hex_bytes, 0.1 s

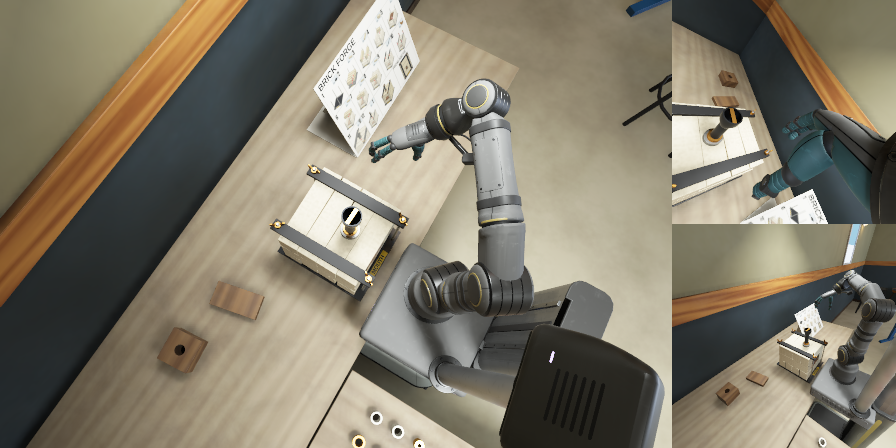R 125 799 368, -14 99 -1, -99 -14 -7, 77, tips 13 -5 104, 18 84 105, 3 84 106. Base. Camera 1243, 0 96 27, 100 0 0

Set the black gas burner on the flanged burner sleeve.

done
